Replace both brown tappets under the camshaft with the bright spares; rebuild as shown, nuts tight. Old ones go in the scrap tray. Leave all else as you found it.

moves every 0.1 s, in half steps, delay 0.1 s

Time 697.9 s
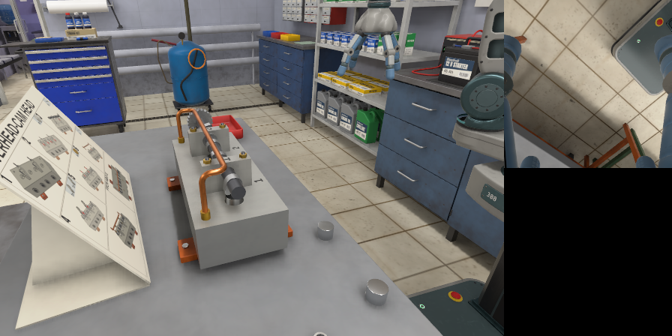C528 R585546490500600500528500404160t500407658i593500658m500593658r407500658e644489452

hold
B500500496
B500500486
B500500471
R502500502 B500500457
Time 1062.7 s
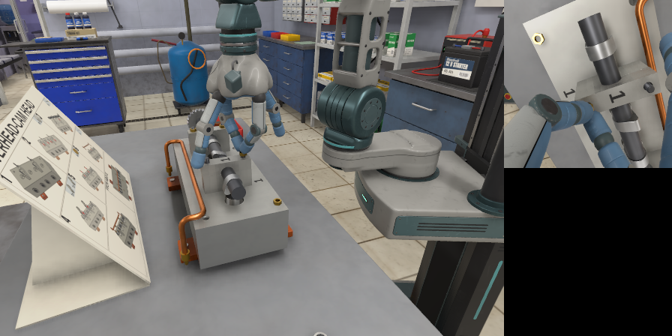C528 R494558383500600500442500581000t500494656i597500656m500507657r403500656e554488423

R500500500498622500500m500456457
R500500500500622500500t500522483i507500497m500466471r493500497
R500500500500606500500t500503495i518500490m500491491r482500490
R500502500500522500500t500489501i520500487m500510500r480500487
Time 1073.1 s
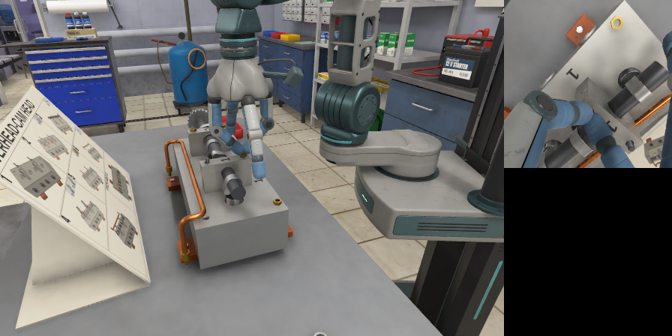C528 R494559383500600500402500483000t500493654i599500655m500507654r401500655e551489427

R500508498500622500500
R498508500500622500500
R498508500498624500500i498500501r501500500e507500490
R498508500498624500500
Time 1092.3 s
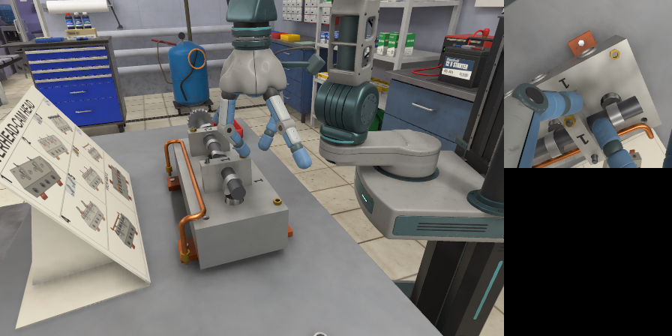C528 R500555375500600500416500445021t500480658i624500638m500520658r376500638e551489427

R532502462500530500500
R524506473500520500500
R515520483500514498500
R508528492500510498500
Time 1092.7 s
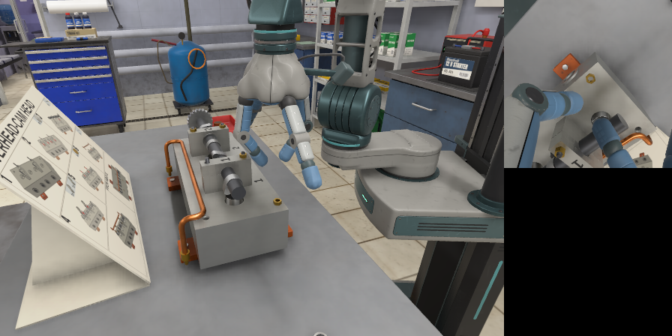C528 R508556367499600500406499465021t500480658i624500638m500520658r376500638e553488423

R502520496
hold
hold
R500500502
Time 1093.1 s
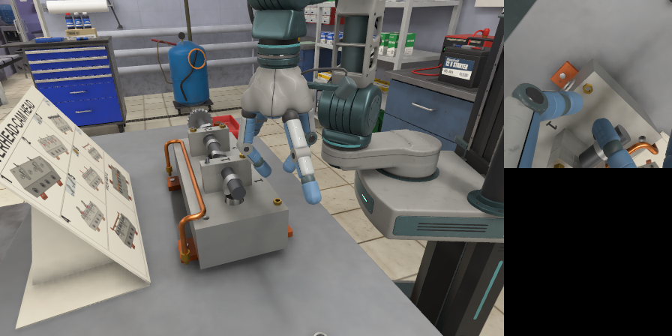C528 R509560365500600500405500469021t500480658i624500638m500520658r376500638e552489422

hold
R500512500
R500534498
R502548500
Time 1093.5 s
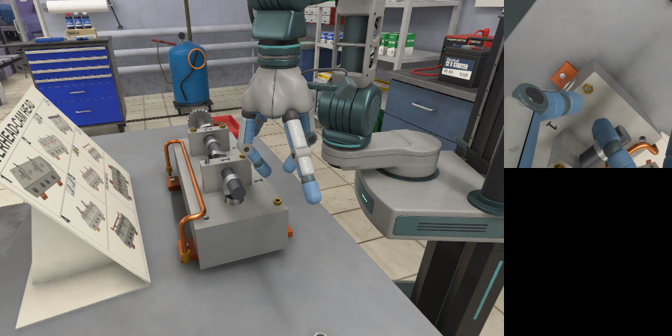C528 R509560366500600500405500469021t500480658i624500638m500520658r376500638e552488422

R502552500
R502544500
R500532500
R500518500
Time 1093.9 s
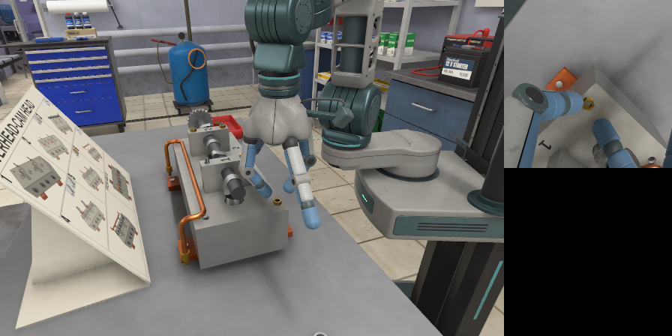C528 R509571365500600500405500469021t500480658i624500638m500520658r376500638e551489421

R500508502
hold
hold
Rt500506500m500494500
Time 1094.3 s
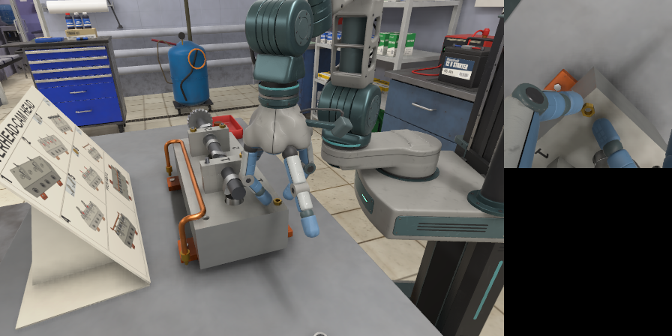C528 R509574365500600500405500469021t500480658i624500638m500520658r376500638e551489421

hold
Rt500506500m500494500
Rt500506500m500494500
Rt500506500m500494500
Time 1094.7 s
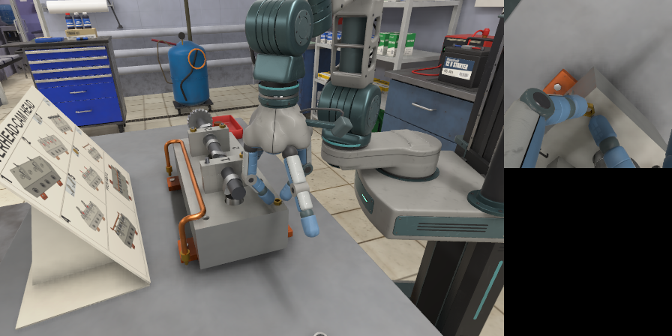C528 R509573365500600500405500469008t500486658i624500638m500514658r376500638e551489421

Rt500506499m500494499
Rt500502499m500497499
Rt500514492i499500501m500479487r502500502
Rt500525483i496500504m500464471r505500505
Rt500531475i493500506m500456457r507500506
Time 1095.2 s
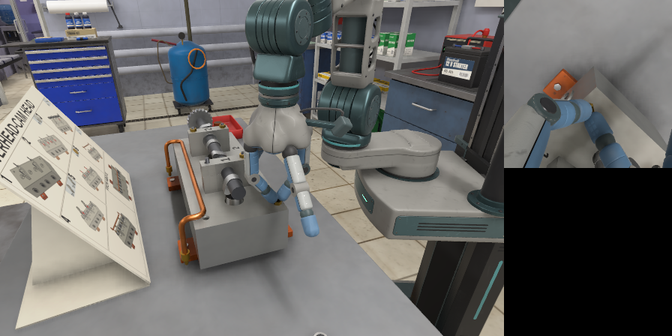C528 R509573365500600500405500469000t500493657i624500639m500507657r376500638e551489421

Ri493500506r507500506
Ri493500506r507500505
Ri493500505r507500505
Ri494500505r507500505
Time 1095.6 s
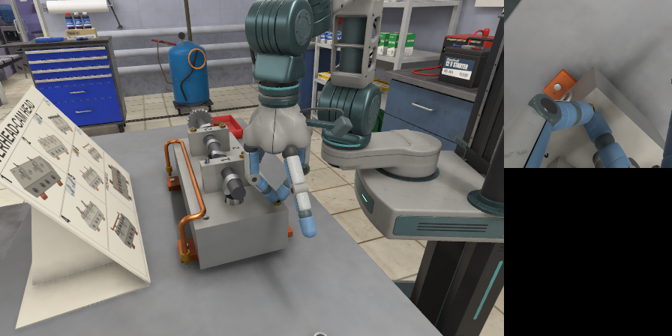C528 R509573365500600500405500469000t500494656i616500645m500507657r384500645e551489421

Ri495500504r507500505
R500496500i495500504r507500505
R500480500i498500501r506500504
R500458500r503500501
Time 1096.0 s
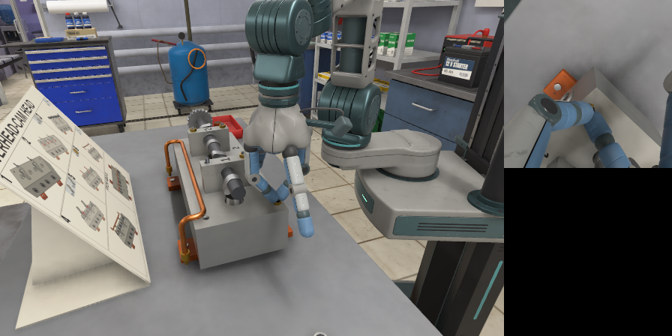C528 R509573365500600500405500469000t500494656i609500650m500507657r392500651e551489421

R500438500r499500500
R500428500500496500500r501500500
R498438500500480500500r503500501
R494452502500460500500r501500500
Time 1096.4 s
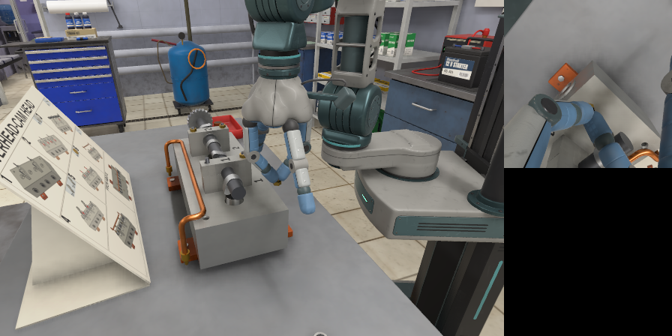C528 R509561365500600500405500468000t500494656i609500651m500507657r394500652e552488422

R486472507500440500500r503500502
R477486509502426500500r505500502
R467494512502410500500r504500502
R461498514500398500500
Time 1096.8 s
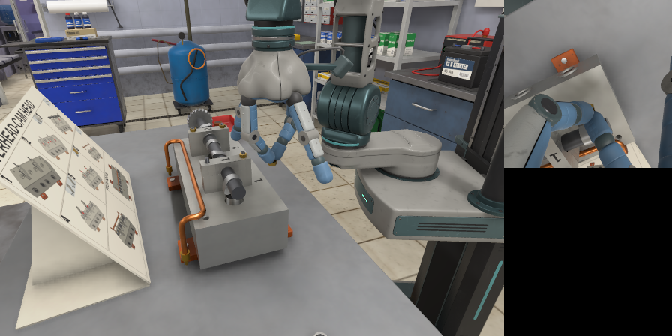C528 R507555366500600499421500439000t500494656i609500651m500507657r397500654e551489423

R459500518500392500500r502500501
R459500518500390502500
R461502514500390502500
R459500516500390502500
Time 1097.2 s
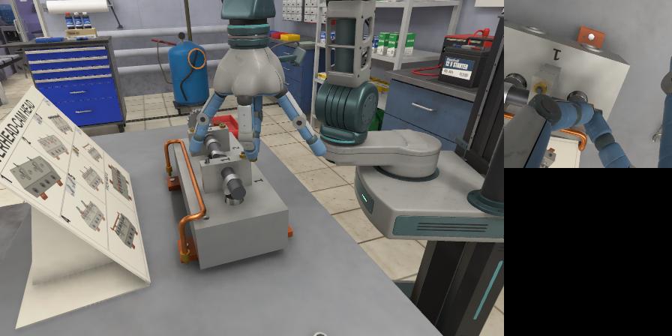C528 R497554370500600500494500400000t500494656i609500651m500507657r401500656e546489423

R459500516500390502500
R459500516500390502500
R459500516500390502500
R459500516500390500500
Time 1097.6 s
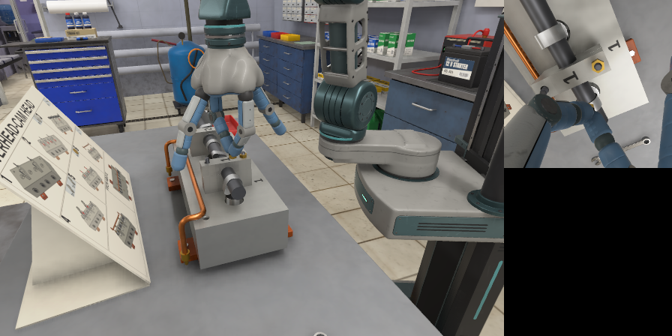C528 R489554373500600500568500427000t500494656i609500651m500507657r402500656e541491423

R461500516500394500500
R463502514500402502500
R473504512500426502500
R482508507500452502500
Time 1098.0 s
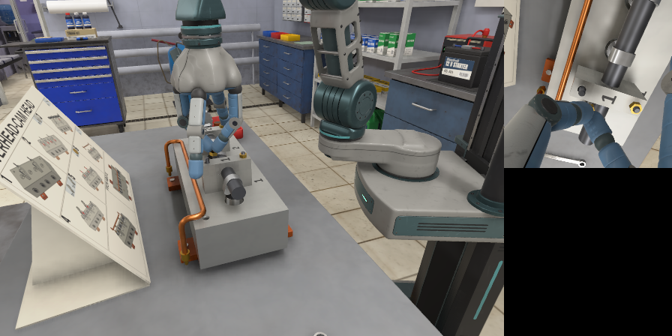C528 R480554377500600500600500495000t500494656i609500651m500507657r402500656e536493422

R490506505500476502500
hold
hold
hold
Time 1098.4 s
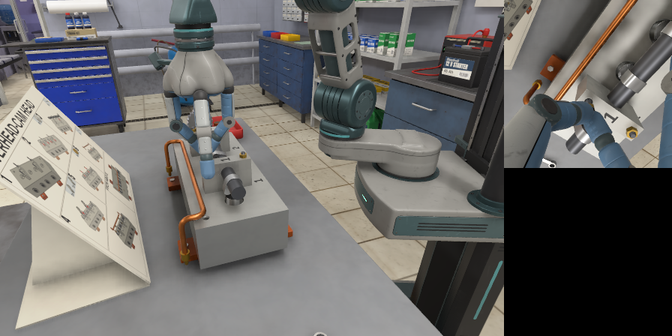C528 R478555378500600500598500518000t500494656i609500651m500507657r402500656e534494422

R500502500
R502504500
R502506500
R500508498
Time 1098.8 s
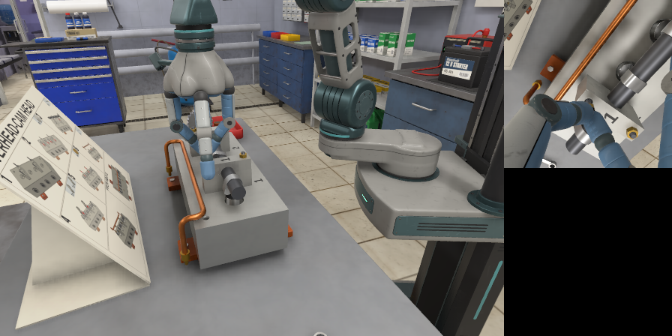C528 R478556378500600500598500517000t500494656i609500651m500507657r402500656e535494422

R500510500
R500510500
R500496500
hold
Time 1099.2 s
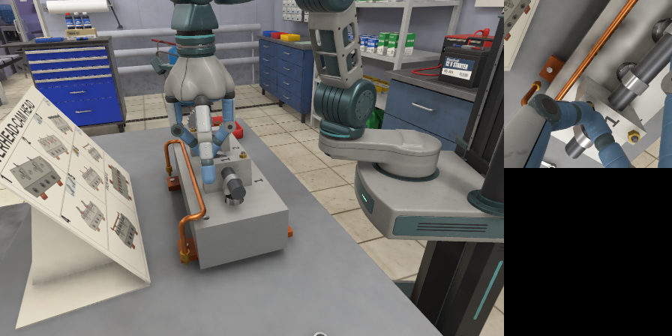C528 R478558378499600500599501517000t500494656i609500651m500507657r402500656e535494422

hold
hold
hold
hold
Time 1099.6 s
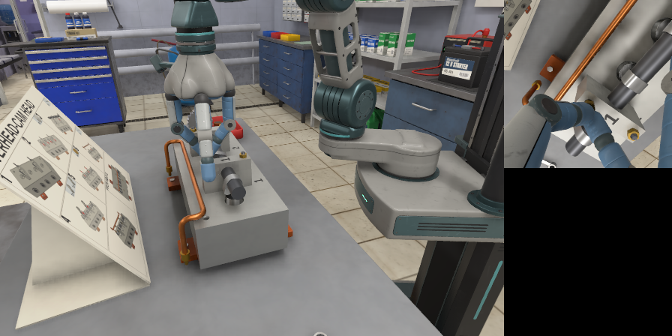C528 R478557378499600500598501517000t500495655i609500651m500507656r402500656e535494422

R500498500t500528477m500457458
R500496500t500523482i497500502m500463466r505500502
R500494498t500518486i495500503m500470474r508500503
Rt500512491i493500504m500477482r508500503
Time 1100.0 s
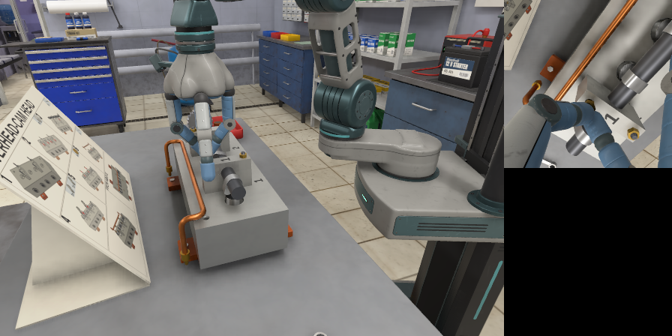C528 R478556378499600500598501517000t500495655i608500651m500507656r403500656e535494422

R502498498t500506495m500486490r508500503
Rt500500499i493500504m500496496r508500503
Rt500497501i498500501m500502500r499500500
Rt500495502i522500484m500504502r464500479
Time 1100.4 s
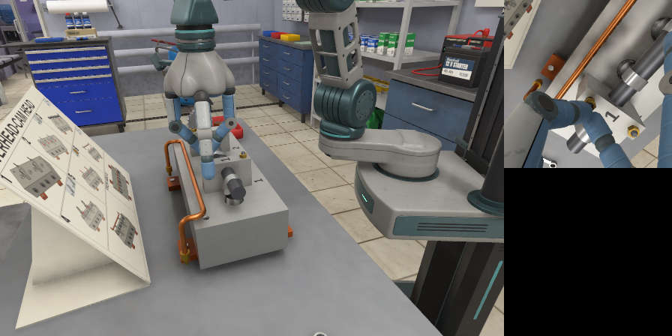C528 R478556377499600500599501517000t500492655i600500656m500507655r414500660e535494422

Rt500495502i525500482m500504502r462500478
Rt500497502m500502502
R500502500t500500501m500500501
R500504500m500498500
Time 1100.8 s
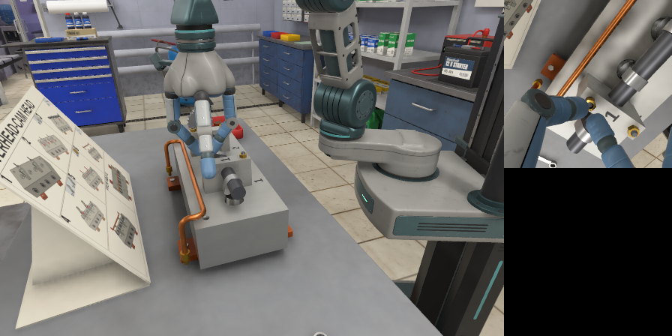C528 R478556377499600500598501517005t500487657i622500640m500511657r378500640e535494422

R500508502t500503500m500497500
R500508502t500504497m500493496
R500508500t500517489i497500503m500475482r503500502
R500508500t500526479i494500505m500461465r506500505
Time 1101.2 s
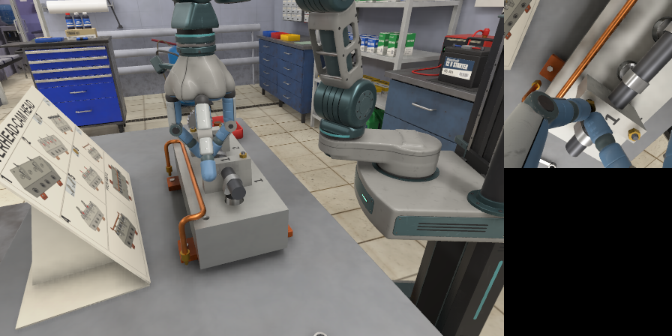C528 R478557377499600500598501517000t500491656i624500638m500507656r376500638e535494422

R500506500t500522484i493500506m500467471r507500506
Rt500516489i493500506m500475480r507500505
R500500500t500509494i493500505m500483488r507500505
Rt500503497i493500505m500492494r507500505
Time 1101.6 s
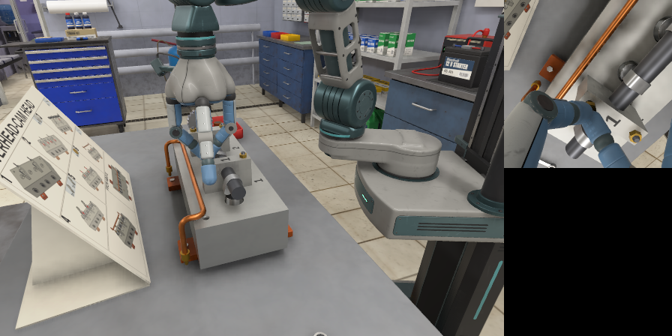C528 R478558377499600500598501517000t500493654i616500645m500505654r384500645e535494422

Rt500497501i493500505m500501500r507500505
Rt500496502i493500505m500504501r507500505
Rt500497501r507500504
Ri500500499r503500502
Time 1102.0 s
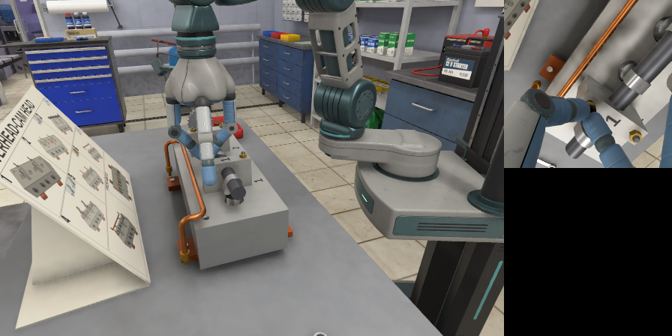C528 R478558377499600500598501517000t500489656i608500651m500507655r392500651e535494422

R500500500500504500500t500512493i505500496m500483489r498500499
R498500502500540500500t500524484i504500497m500466473r498500498
R498500504500588498500t500527480i495500503m500463465r503500502
R498500502498614498500t500520485m500471474r508500504
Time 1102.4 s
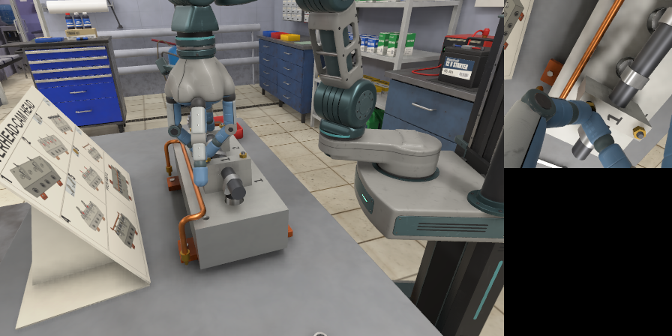C528 R478558377500600500600500497000t500492654i610500649m500504653r393500651e535494422

R500500502498620500500t500514490i493500504m500478482
R500498500500622500500t500508494i492500504m500486489r508500504
R500500500500622500500t500502498i492500504m500495495r508500504
R500500500500622498500t500497502i492500504m500504501r508500503
